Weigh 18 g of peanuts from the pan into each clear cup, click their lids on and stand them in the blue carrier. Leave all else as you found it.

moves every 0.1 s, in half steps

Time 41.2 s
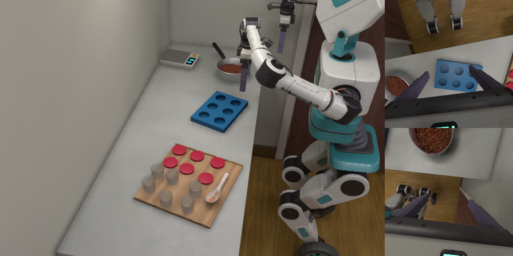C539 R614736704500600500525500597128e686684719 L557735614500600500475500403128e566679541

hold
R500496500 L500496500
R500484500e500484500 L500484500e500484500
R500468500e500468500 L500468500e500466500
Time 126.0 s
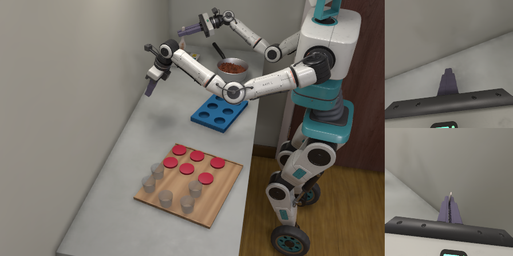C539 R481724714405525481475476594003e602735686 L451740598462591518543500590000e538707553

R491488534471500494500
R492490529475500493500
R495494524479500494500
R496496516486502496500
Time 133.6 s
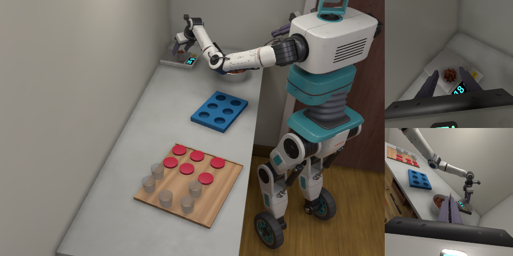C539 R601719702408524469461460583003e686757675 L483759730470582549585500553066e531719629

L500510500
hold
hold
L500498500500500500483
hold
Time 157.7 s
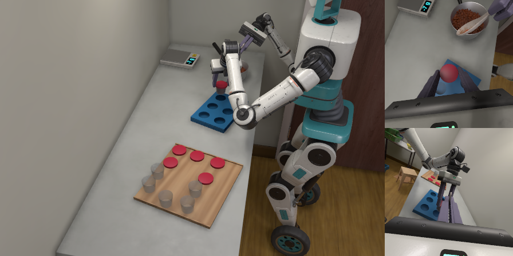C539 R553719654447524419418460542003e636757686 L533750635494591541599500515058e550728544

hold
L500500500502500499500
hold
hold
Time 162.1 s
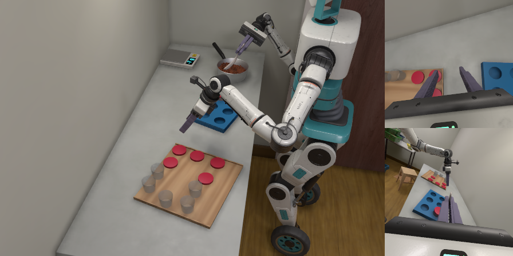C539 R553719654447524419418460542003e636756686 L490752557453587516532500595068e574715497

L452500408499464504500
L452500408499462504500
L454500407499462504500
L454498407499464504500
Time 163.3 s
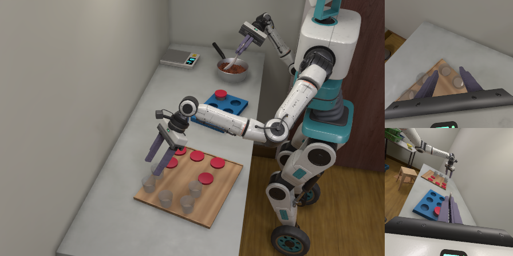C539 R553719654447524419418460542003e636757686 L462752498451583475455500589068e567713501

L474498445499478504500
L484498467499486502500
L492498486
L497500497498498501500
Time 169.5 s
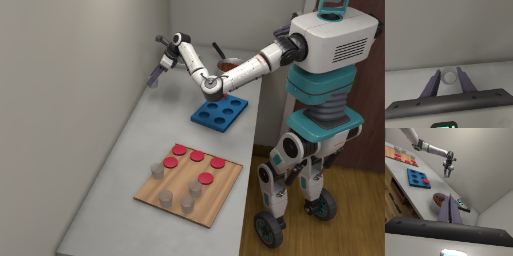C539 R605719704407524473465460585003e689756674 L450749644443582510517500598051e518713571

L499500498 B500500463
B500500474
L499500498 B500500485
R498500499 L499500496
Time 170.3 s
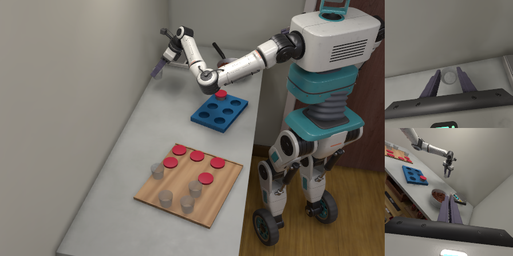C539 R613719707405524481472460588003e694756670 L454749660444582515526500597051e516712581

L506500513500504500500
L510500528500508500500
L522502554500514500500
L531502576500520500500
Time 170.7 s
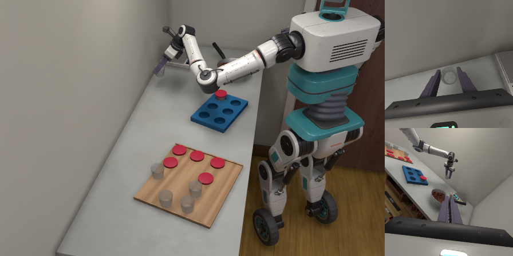C539 R613719707405524481473460588003e694756670 L457749668446582519534500594051e515714585

L538500593500524500500
L540500603500526500500
L543502604502528499500
L543502604502528499500
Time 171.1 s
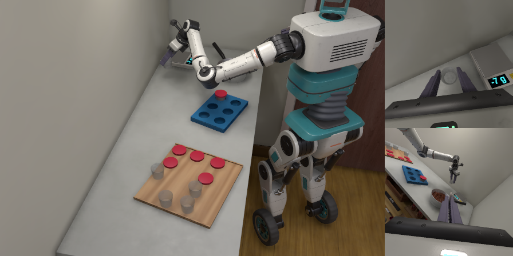C539 R613719707405524481473460588003e694756670 L465750688450582528549500587051e516718600

L543500604500528500500
L543500604500528500500
L543502604502528501500
L544502602502528501500
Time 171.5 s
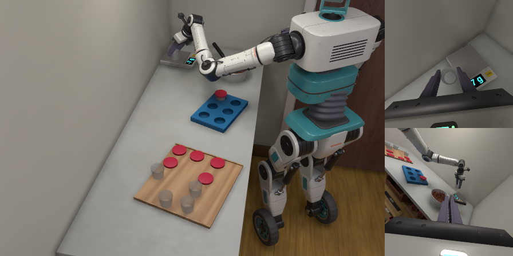C539 R613719707405524481473460588003e694756670 L474750711457582538567500575051e520719616

L544504600502528499500
L540508593502526499500
L526528559500516500500
L511546524500506500500
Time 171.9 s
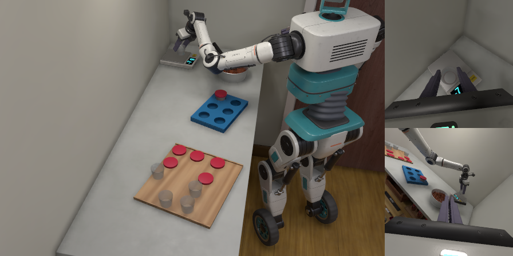C539 R613719707405524481473460588003e694756670 L483754730465582545579500561051e524718629

L502546506e512522499
L500532500
L500516500
hold
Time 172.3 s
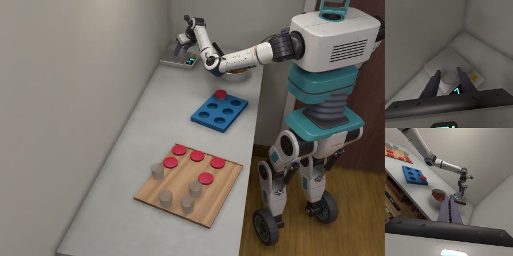C539 R613719707405524481473460588003e694757670 L483760730465582545579500561051e526721629

hold
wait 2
L500500500500500500516
hold
hold
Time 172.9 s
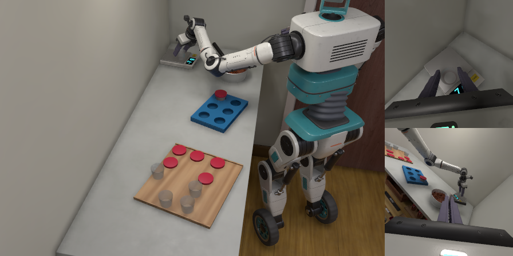C539 R613719707405524481473460588003e694757670 L483760730465582545579500561065e526721629

hold
L500498500
L502490499
L501478498
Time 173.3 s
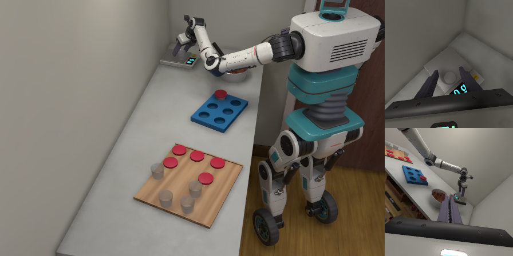C539 R613719707405524481473460588003e694757670 L483760730465582545579500561067e526721629

L504464493
L510456483
L522460462
L533472440500498500500
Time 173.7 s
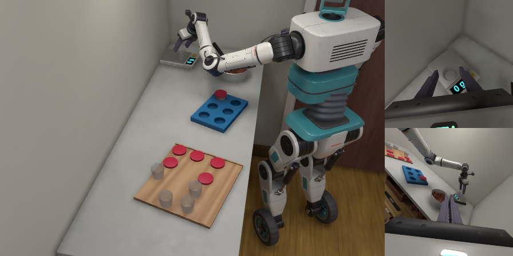C539 R613719707405524481472460588003e694757670 L485751726465582545579500561067e523720625

L535486436
L535496440
L525502457
L515502473
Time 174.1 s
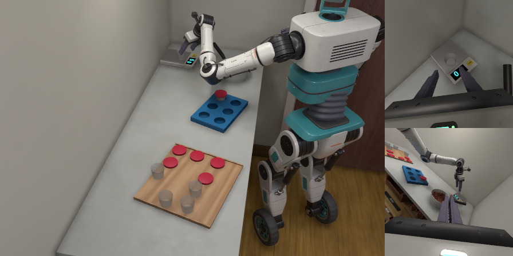C539 R613719707405524481472460588003e694757670 L492749714464582545578500562067e520722613

L507502488
hold
hold
B500500501
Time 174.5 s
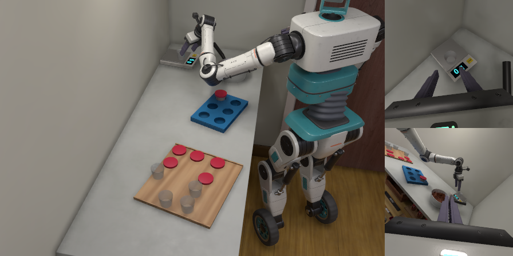C539 R613719707405524481473460588003e694757670 L493749712465582545578500562067e520722612

L502500499 B500500506
B500500516
B500500528
R498500499 L498500499500498500500 B500500539
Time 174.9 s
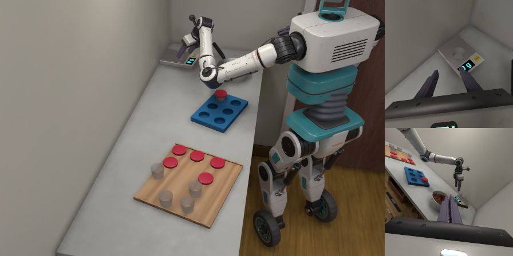C539 R607719705406524475467460586003e691757672 L487749702462582543574500567067e520722606

L497500497 B500500548
B500500557
B500500564
L499500498 B500500570
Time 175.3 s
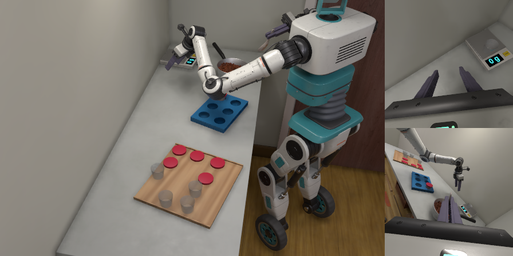C539 R593719698411524461454460580003e680757679 L475749676455582536563500578067e522722584

B500500574
R499500498 B500500576
B500500577
B500500576
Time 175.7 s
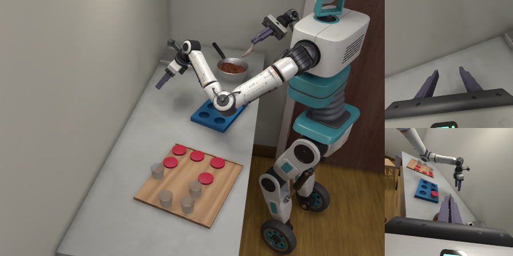C539 R573719683423524441437460567003e663757684 L464749634448582525543500590067e531722556

B500500573
B500500568
B500500561
R501500502 B500500554
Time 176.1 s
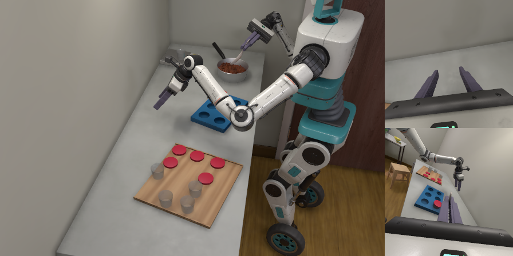C539 R559719666437524426424460552003e646757686 L462749595444582514523500597067e545722533

B500500545
L499500502 B500500535
B500500524
R501500502 B500500512
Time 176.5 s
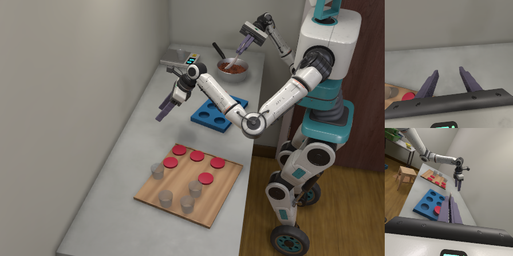C539 R553719655446524419419460543003e638757686 L465749574443582507512500599067e554722522

R501500504 L501500504
hold
hold
hold
hold
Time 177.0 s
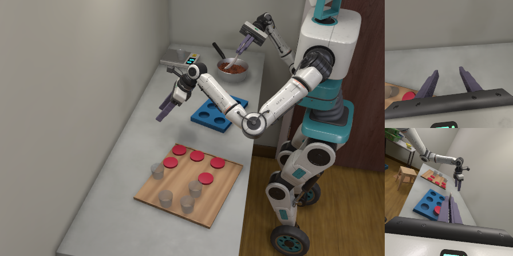C539 R553719656446524419419460543003e637757686 L465749574443582507511500599067e554722522

R507500510500502500500
R515500523500506500500
R528500540500510500500
R540498557500514500500
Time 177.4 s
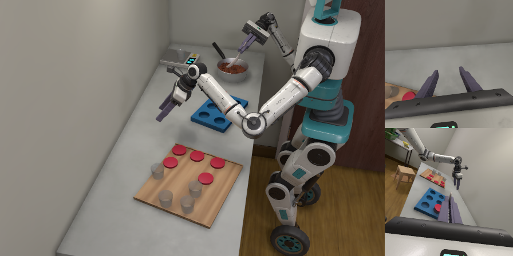C539 R556719659443524421420460546003e641757687 L465749574443582507511500599067e554722522

R547500569499516498500
R547504574495516491500e561498536
R534510565486510479500e546492545
R518516553476504469500
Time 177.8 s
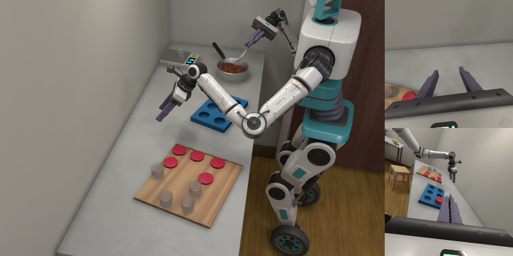C539 R566720676436525428424469557003e653757694 L465749574443582507511500599067e554722522

R504526541474502468500
R498534530480500473500e517490524
R498548515489500482500e536494517
R500558506
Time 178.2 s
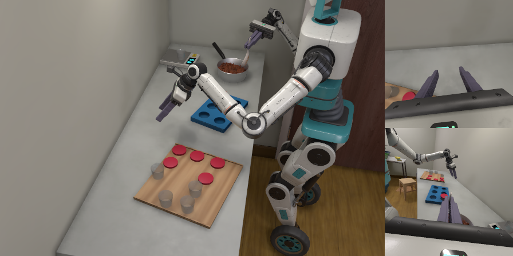C539 R566728682441526424420493560003e657755700 L465749574443582507511500599067e554722522

R499552502501502502500
R496540501504500505500
R498528501512500513500
R502520499519500522500
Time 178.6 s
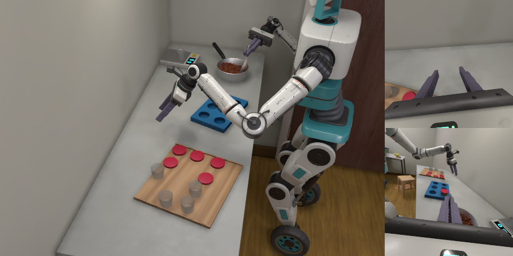C539 R566737683440525424421490560003e661756696 L465749574443582507511500599067e554722522

R503516497522500527500
R501516498521500529500
R497516503518500526500
R492516507516500520500e500506479
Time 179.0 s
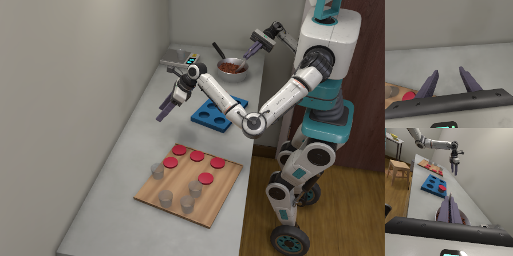C539 R566741683434524429426462556003e665758691 L465749574443582507511500599067e554722522

R483514513513502515500e490504488
R478512517510500514500
R480510516510500512500
R485510513510500514500
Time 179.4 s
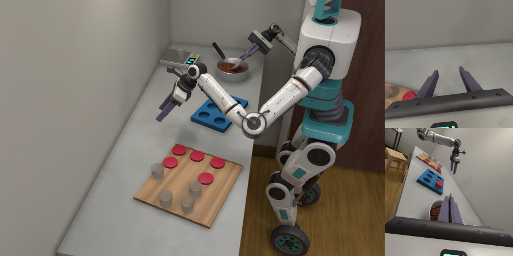C539 R563743685432522430430451552003e663758690 L465749574443582507511500599067e554722522

R500514500514502519500
R515518487517502524500
R521516486519500524500
R517506487517500522500
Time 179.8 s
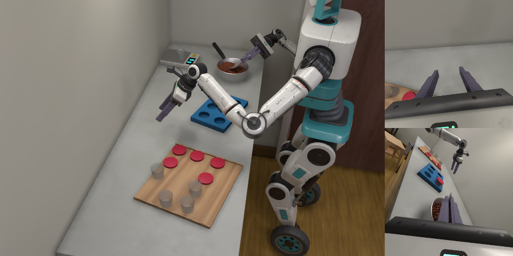C539 R564747685428520434439435547003e667759684 L465749574443582507511500599067e554722522

R510478491510500514500
R505454494504498505500e493502504
R506460492507498508500
R510478485513500517500
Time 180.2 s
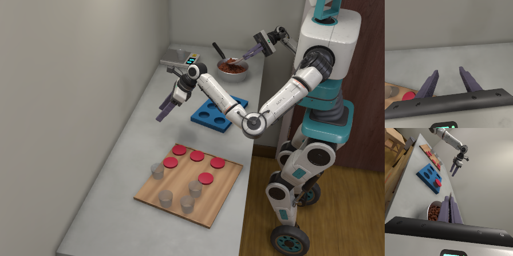C539 R566741683426518435446427541003e668760682 L465749574443582507511500599067e554722522

R514502477522500531500
R516524475528500540500
R512534478531500543500
R509534481533500540500
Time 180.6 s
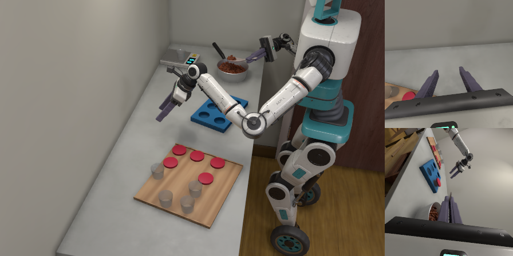C539 R569744678422509438470408524003e674760671 L465749574443582507511500599067e554722522

R504530484529500535500e506498457
R501524489522500527500e499500467
R498518494516500518500
R499510498510500512500
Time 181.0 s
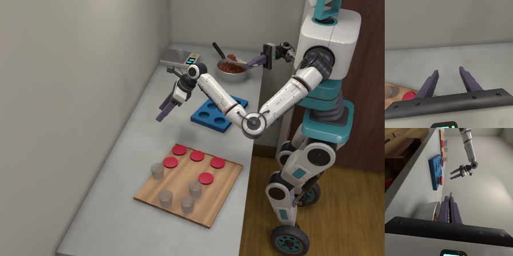C539 R569749675421503439491401507003e675760663 L465749574443582507511500599067e554722522

R499504498
hold
hold
hold
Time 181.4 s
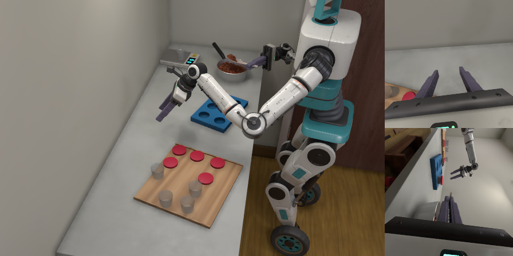C539 R569750675421502439493400506003e675760663 L465749574443582507511500599067e554722522

hold
R490494503
R479488506498502499500
R461478509497506497500
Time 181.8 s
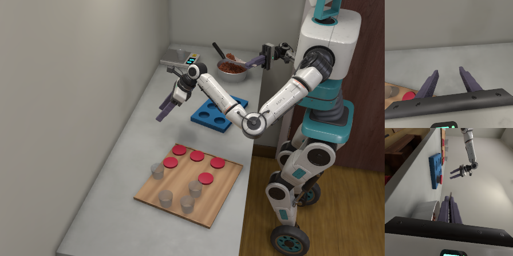C539 R567749676420502439492400506003e673760664 L465749574443582507511500599067e554722522

R444468514494510495500
R428458517491512492500e445506512
R417454522491514492500e434506515
R409458524491516492500e428502517
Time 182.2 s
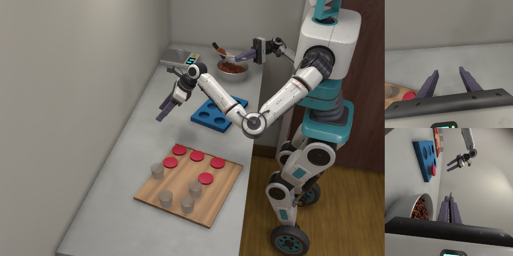C539 R552740679416503446488401512003e661761668 L465749574443582506511500599067e554722522

R405466526489516491500e425498516
R403476526489516491500e428494517
R403486526489518491500e442494531
R404498528489518491500e446490528
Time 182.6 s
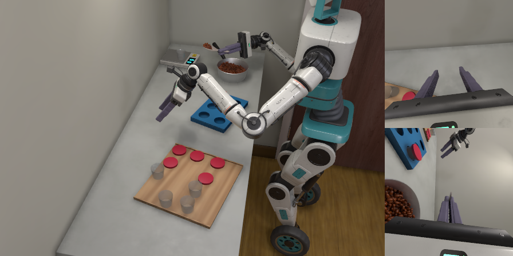C539 R533735684411505454484404521003e646760673 L465749574443582506511500599067e554722522

R405506530489516491500
R403510531491516490500
R403512531491516490500
R405510532489516491500
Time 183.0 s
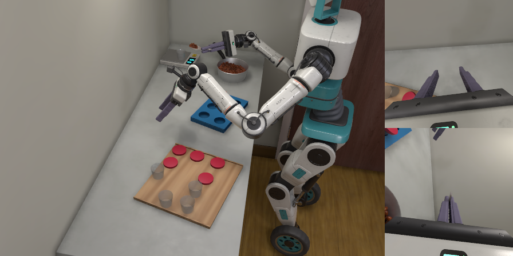C539 R509736691407509465480407532003e631756676 L465749574443582506511500599067e554722522

R411508532486516489500
R431502528479512485500e438468503
R453494526469508480500e446468507
R472488527462504478500e455470517
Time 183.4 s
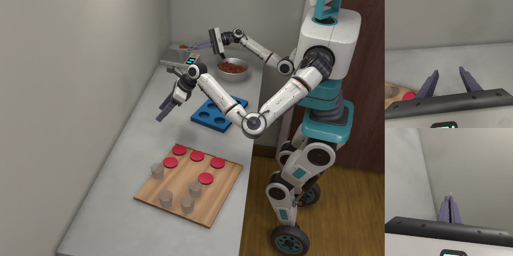C539 R495736697405513471475414545003e618749678 L465749574443582507511500599067e554722522

R483486528460502476500e460470526
R486482529462500478500e463466530
R486478529465500479500e463464532
R486478529467500480500
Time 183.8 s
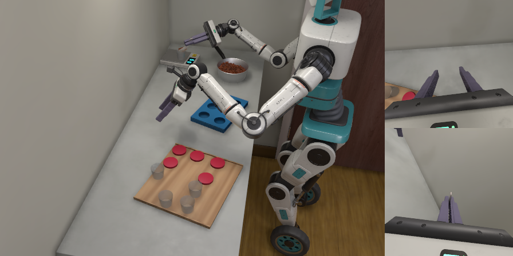C539 R490732703408520467462437568003e610742684 L465749574443582507511500599067e554722522

R486480529468500482500
R484478530470500484500
R483480528473500485500
R484482530472502483500
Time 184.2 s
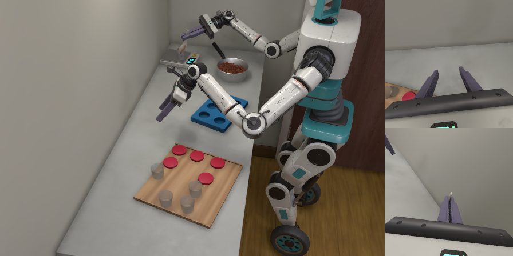C539 R486727710411524461454463581003e603733692 L465749574443582507511500599067e554722522

R484484530472502483500
R484484532473500485500
R484488532473500485500
R486492529475502486500
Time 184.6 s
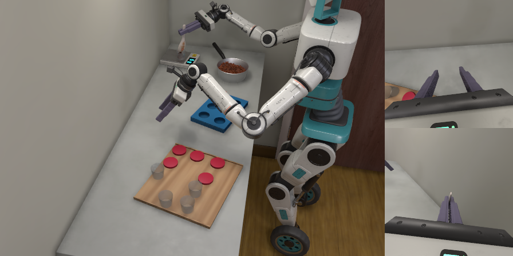C539 R483724717414525456451487587003e598721700 L465749574443582507511500599067e554722522

R488494522480502489500
R492496515488500493500
R495498510494500495500
R497500505497500497500
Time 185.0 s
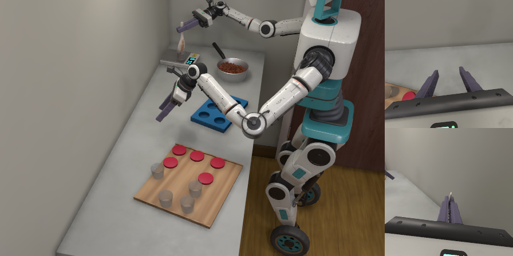C539 R481723720416526453451500587003e596712705 L465749574443582507511500599067e554722522

hold
hold
hold
R502490493505500503500
